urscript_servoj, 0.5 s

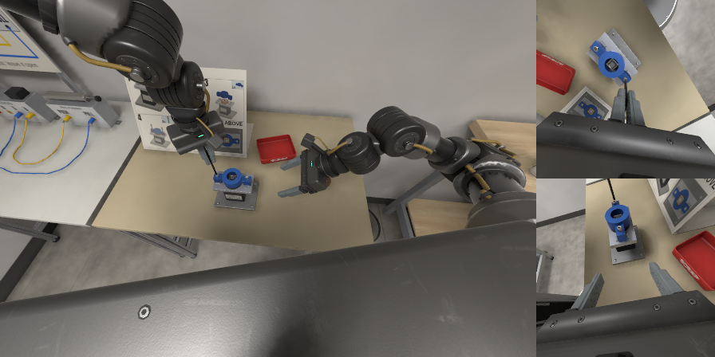R joints 50 46 -56 139 -63 -18 -93, 387 -96 992, 18 71 -68, 97 -25 0, 80. L joints 126 9 -126 119 -48 19 -144, 440 99 1062, 0 0 -100, -36 93 0, 5. Torso joints 786. Base. Head -8 59. Camera 117 -10 1466, 51 -8 -86, -15 -99 0
servoj([0.8798, 0.8075, -0.9758, 2.4239, -1.0976, -0.3219, -1.6240]) # right
rq_move(69) # right
servoj([2.2034, 0.1549, -2.1961, 2.0690, -0.8424, 0.3327, -2.5130]) # left
rq_move(244) # left
set_torso([0.786])
set_base([0.000, 0.000, 0.0000])
set_head([-0.1461, 1.0301])

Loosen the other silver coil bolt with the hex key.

servoj([0.8796, 0.8069, -0.9757, 2.4208, -1.0974, -0.3204, -1.6258]) # right
servoj([2.1803, 0.1509, -2.2018, 2.0642, -0.8428, 0.3128, -2.4885]) # left
rq_move(255) # left
set_base([0.000, 0.000, 0.0002])
